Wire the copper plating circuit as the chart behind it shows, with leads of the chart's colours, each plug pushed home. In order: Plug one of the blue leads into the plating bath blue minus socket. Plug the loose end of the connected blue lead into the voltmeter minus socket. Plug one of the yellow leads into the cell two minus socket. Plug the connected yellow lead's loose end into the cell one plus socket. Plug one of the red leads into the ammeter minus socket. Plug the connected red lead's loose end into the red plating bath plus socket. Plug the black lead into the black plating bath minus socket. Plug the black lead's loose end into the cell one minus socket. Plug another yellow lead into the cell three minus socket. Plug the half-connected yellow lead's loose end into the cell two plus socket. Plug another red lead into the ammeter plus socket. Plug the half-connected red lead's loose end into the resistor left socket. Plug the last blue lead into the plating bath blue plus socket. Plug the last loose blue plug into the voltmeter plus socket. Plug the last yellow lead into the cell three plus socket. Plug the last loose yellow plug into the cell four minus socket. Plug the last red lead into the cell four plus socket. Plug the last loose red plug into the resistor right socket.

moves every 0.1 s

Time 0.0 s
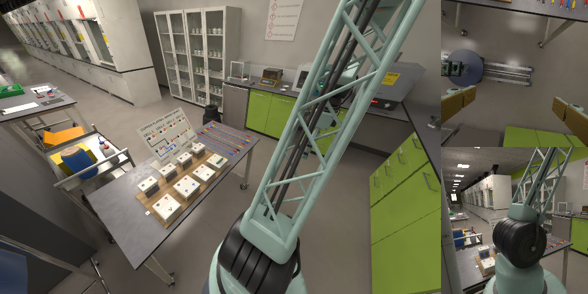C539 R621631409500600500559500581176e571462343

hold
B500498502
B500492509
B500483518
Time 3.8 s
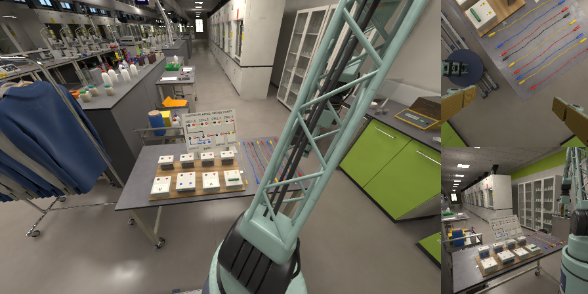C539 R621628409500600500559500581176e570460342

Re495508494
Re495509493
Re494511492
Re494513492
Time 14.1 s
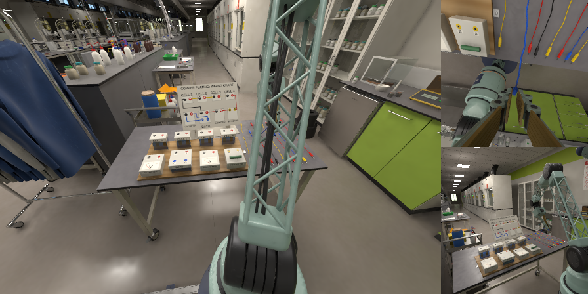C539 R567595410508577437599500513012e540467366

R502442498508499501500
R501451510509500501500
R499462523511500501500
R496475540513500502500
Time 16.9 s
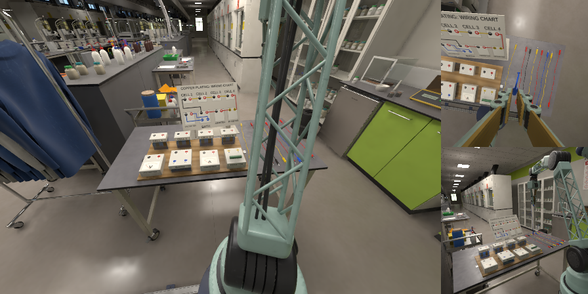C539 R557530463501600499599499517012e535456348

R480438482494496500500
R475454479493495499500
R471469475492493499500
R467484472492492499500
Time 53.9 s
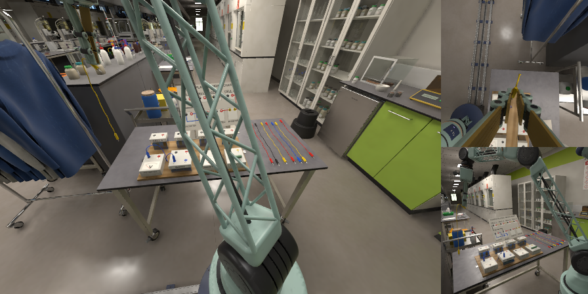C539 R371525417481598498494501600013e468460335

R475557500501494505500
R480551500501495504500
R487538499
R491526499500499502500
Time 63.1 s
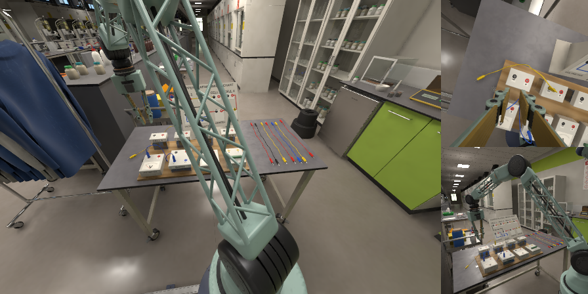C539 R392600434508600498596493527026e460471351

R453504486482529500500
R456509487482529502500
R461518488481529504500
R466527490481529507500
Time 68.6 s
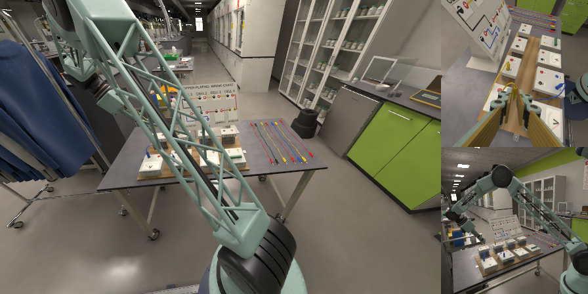C539 R399608431559580515527498404012e434486350

R504502532507509478500
R503508531506508480500
R503514525504506483500
R502518516503503488500
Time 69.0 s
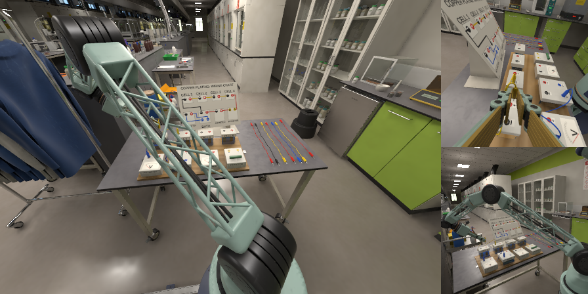C539 R400611442576564511516499401012e420509363

R501519508502501493500
R500516502
R500511501
hold
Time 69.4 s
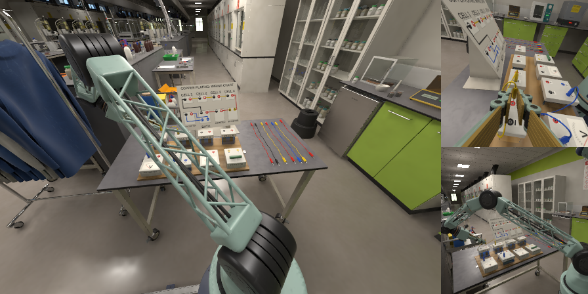C539 R400618444580559512515499401012e415517366

R500501500
hold
hold
R500502500501500499500
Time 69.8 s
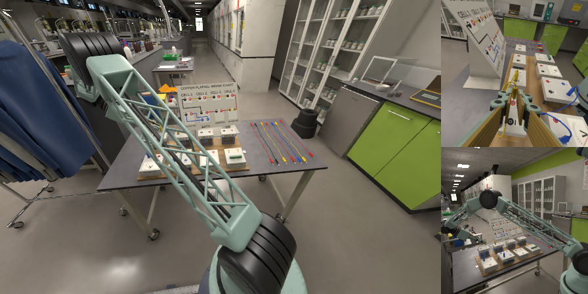C539 R400618444580559512515500401012e415517366

R500505500502500499500
R500508500502500498500
R500509499
R500509499501500499500
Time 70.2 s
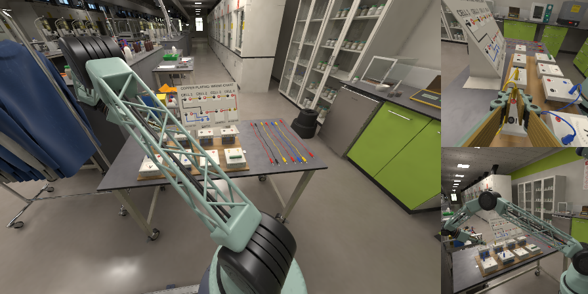C539 R400621444581557513515501401012e414519366

R500509500
R500509501
R500509500
R500511500
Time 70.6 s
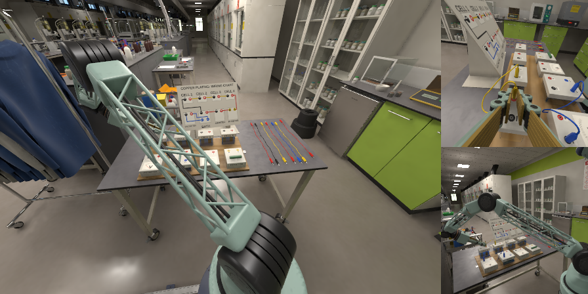C539 R400624444581557513515502401012e413521367

R500511500
R500511500
R500512501
hold
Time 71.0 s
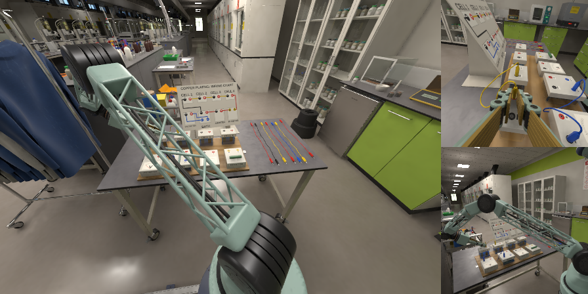C539 R400626444582556513515502401012e411523368

hold
hold
hold
hold
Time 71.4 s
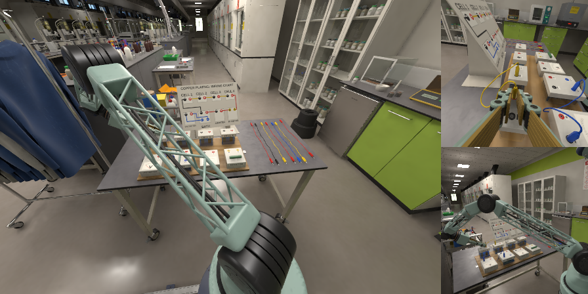C539 R400626444582556513515502401012e411523368

hold
R501504500
R501501500499500503513
R501500500
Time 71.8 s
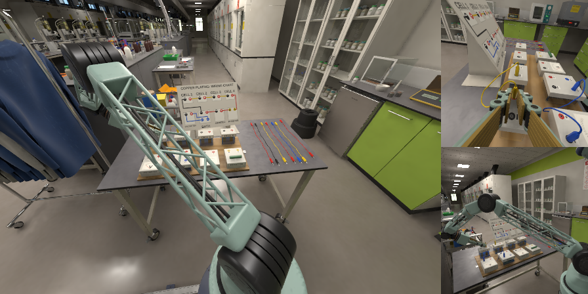C539 R400626444581557513515502401019e412522367

hold
hold
R499499500
R496498500
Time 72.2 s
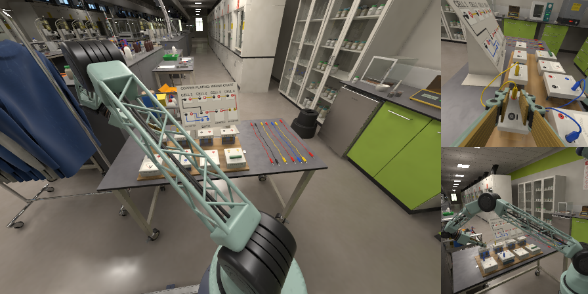C539 R400625444581558513515502401026e413521367

R493494499
R488487498500499501500
R484479497500498503500
R482468497499495506500
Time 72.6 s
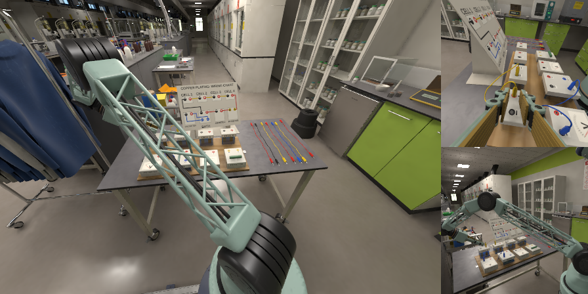C539 R396620443579559514516502401026e412520365

R486460497499492509500
R498461496498491512500
R509467497497491513500
R520476497496491513494
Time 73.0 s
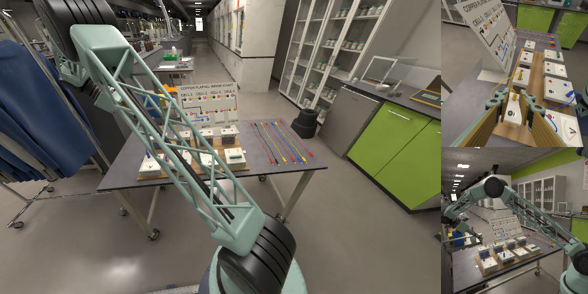C539 R395604442566572522529502404026e423500356

R529485495496491513500
R537491495495490513500
R544495494494490514500
R548497493494491514500
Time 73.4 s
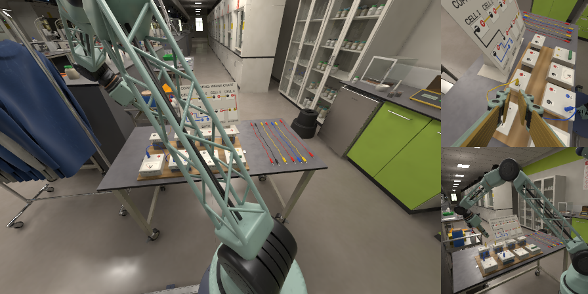C539 R412601439548584525543503410020e445478348

R552498493493491514500
R556499492491489514500
R560499492490488514500
R560498492490489514500
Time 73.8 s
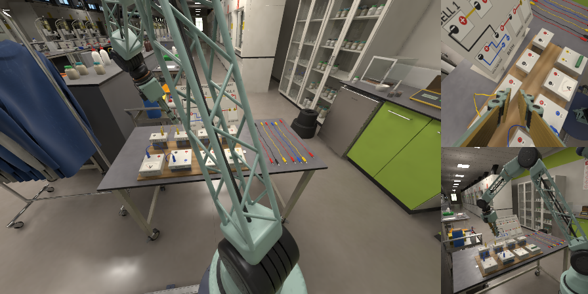C539 R436601436526594521558503418020e472461340

R557499493490490513500
R553499493490490511500
R551499493490490510500
R551499493490490509500
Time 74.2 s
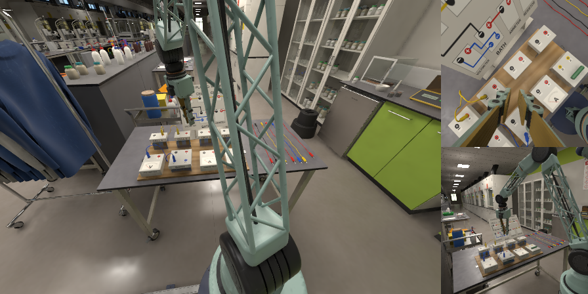C539 R459600433507599511569503428020e493453335

R551500493489490508500
R551500493489490508500
R552500493488489507500
R553499492488489507500
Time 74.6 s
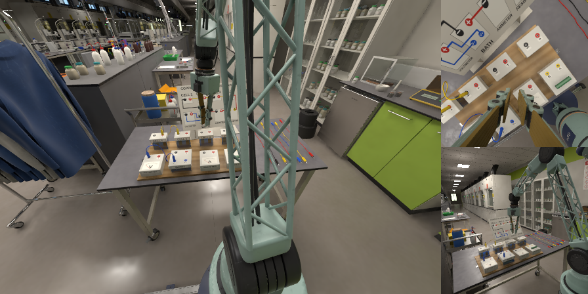C539 R481600431493600496579503439020e507451337

R554501493487489507500
R558500491486488506500
R561501492485487506500
R564501491483486505500
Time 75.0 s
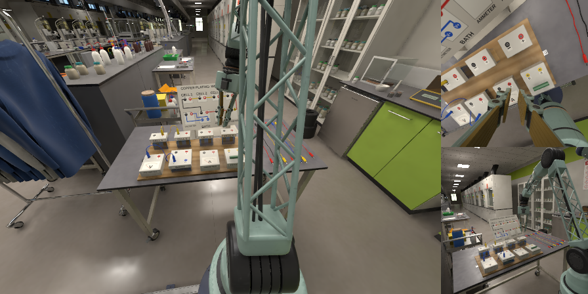C539 R506599427483595476588504453020e520455346

R565501491483486505500
R564501491482486504500
R564502491482486503500
R562507492482486502500
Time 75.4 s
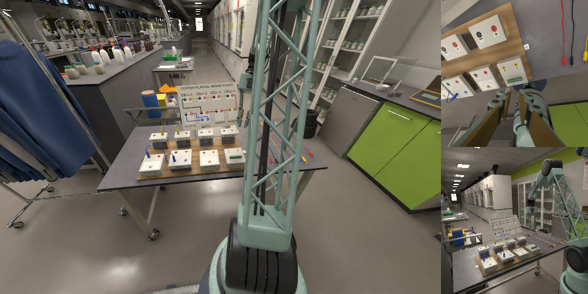C539 R533600424481585451595504470020e533464363

R560515491481485501500
R556525492481485500500
R552534493481484499500
R550540493481484499500
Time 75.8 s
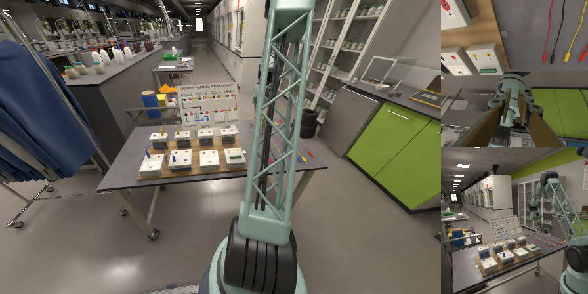C539 R556610420490570429599503489020e544480383

R547544495481485498500
R544545495483485497500
R538544495486486497500
R529543496489489497500
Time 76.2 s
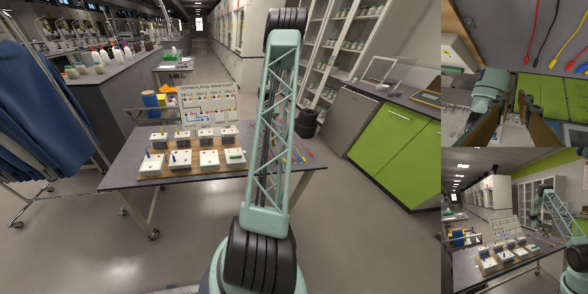C539 R574629418503552415600503505020e551503403

R519540498493492496500
R509534500497495497500
R503527501
R500519501
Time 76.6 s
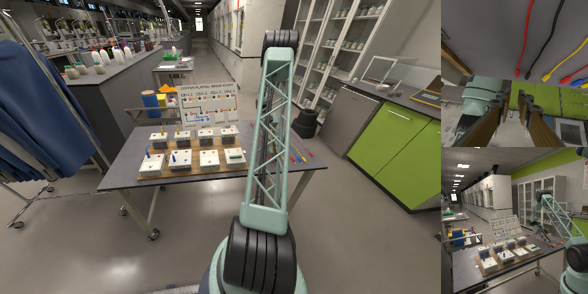C539 R578642418508547412600501510020e553516412

R499510501501498499500
hold
R500501500
hold
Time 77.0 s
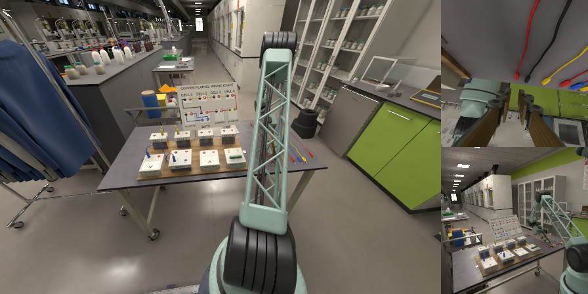C539 R577644418510548413599500511020e552517413

hold
R500503500
R500508500501500500500
R500514500502500500500
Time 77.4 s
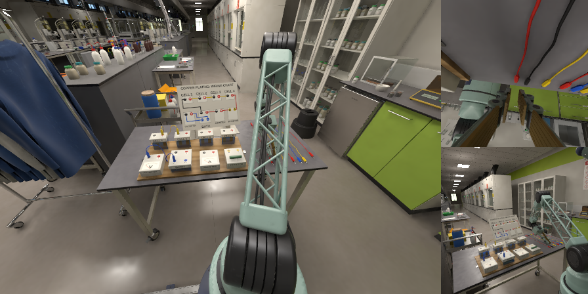C539 R577646418510548413599500511020e552517414

R500517499
R500517499502499500500
R500515500
R500510500
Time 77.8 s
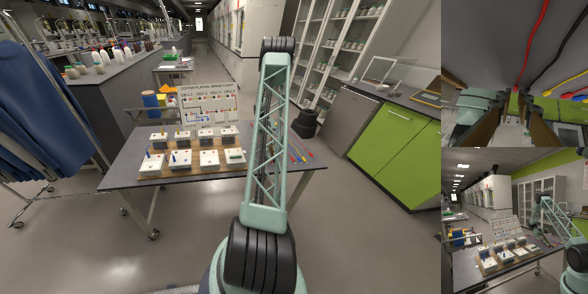C539 R577653417511550414599500512020e552520415

R501507501
hold
hold
R500500500501500500480
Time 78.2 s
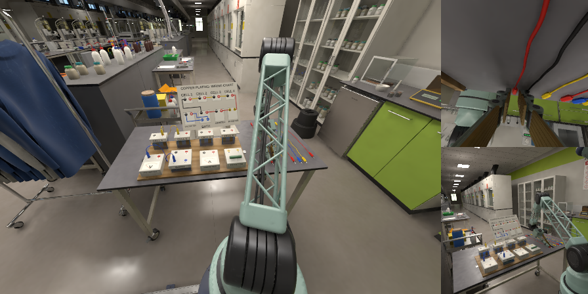C539 R577654418511550414599500512020e552521416

R500500500
hold
hold
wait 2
R500495500
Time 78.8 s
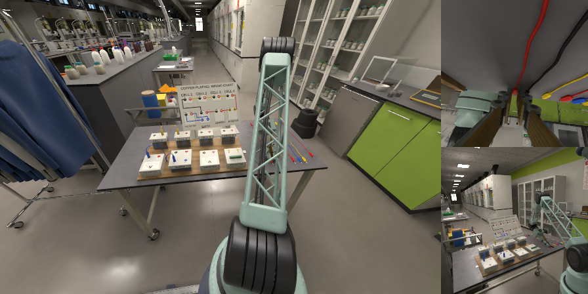C539 R577654417511551414599500512012e552521416

R500488500
R499477499501501500500
R498467497502502500500
R496455495505504500500
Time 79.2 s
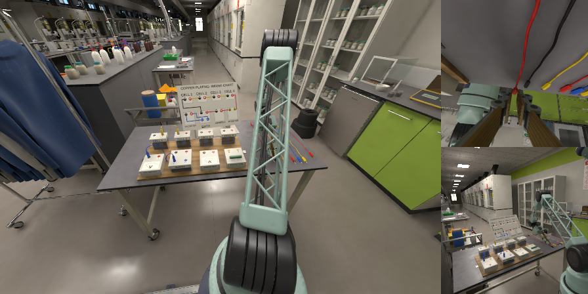C539 R577645417510552415599500511012e552513411

R494448493508505501500
R493446491511506501500
R492448490511507501500
R492449490511508501500
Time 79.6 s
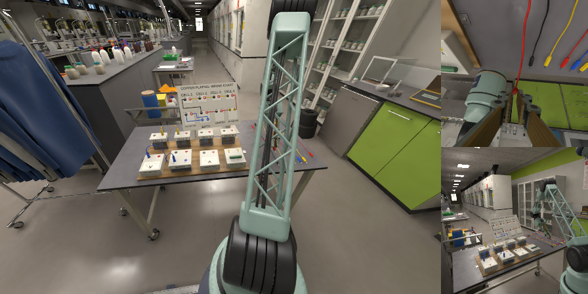C539 R574623414503565424600499504012e550490392

R492449491511508501500
R492448490511508500500
R491447490511508500500
R491445489511507500500
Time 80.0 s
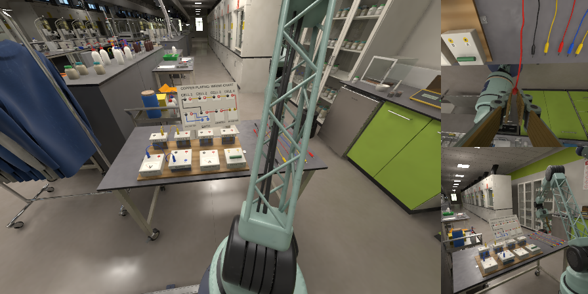C539 R571601409496578437600499492012e547469368

R492442489511508500500
R490441489510509499500
R485448490509509499500
R479460492509508498500
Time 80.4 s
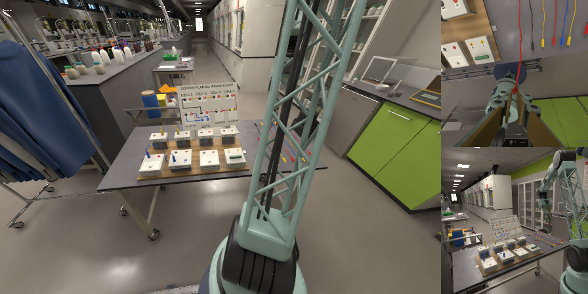C539 R566576405491588453598500480012e542454342

R470481496509508497500
R460501500509508497500
R451519504509508496500
R446528506510508495500
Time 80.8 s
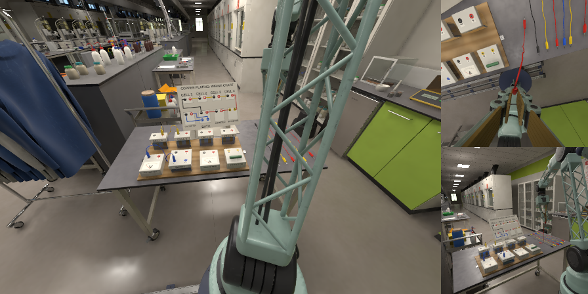C539 R550575404492594466595497469012e533448328

R445531507512508494500
R446531507513508493500
R449529506513507494500
R452528505513506494500
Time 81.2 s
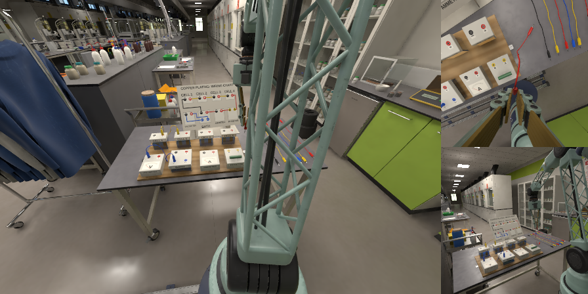C539 R530587406501598479591491459012e523446321

R455526505513505494500
R457524505513505494500
R459524505512505494500
R461523505511504494500
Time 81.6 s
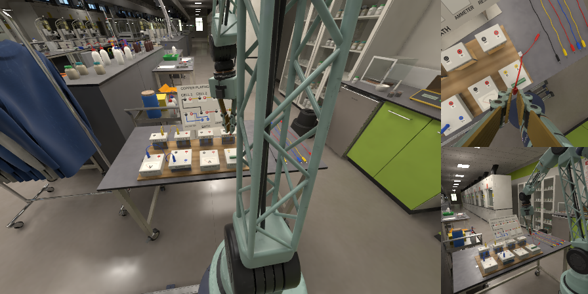C539 R509599408513599497585487450012e515445317

R461523505511504493500
R461523505511504493500
R461523505511503494500
R463522505512503495500
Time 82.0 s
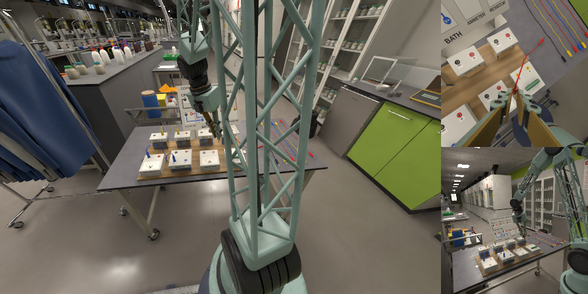C539 R493608410526596511580485442012e504447321

R464522504513503496500
R466522504514503496500
R469524504513503498500
R471525504513503500500
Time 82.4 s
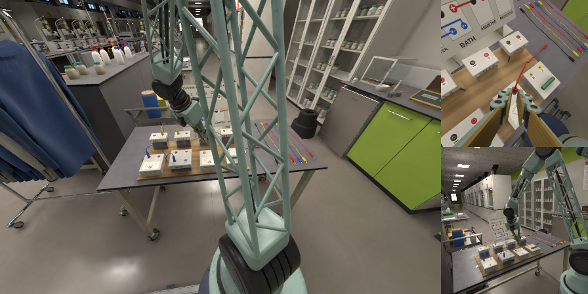C539 R478618412534590528576492436012e491450326

R479526503510502501500
R486525502507501502500
R494520501
R497513500501500501500
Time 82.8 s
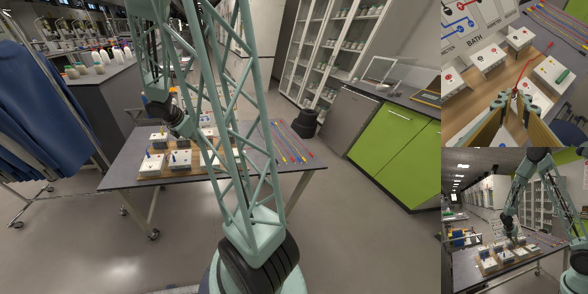C539 R471628412534587537574500433012e481454331

R500506500
hold
hold
hold
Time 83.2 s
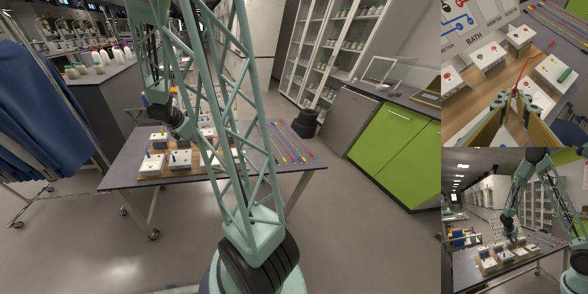C539 R471629412533587537574500433012e480455333

R500502500
R500505500
R500507500501500499500
R499508500
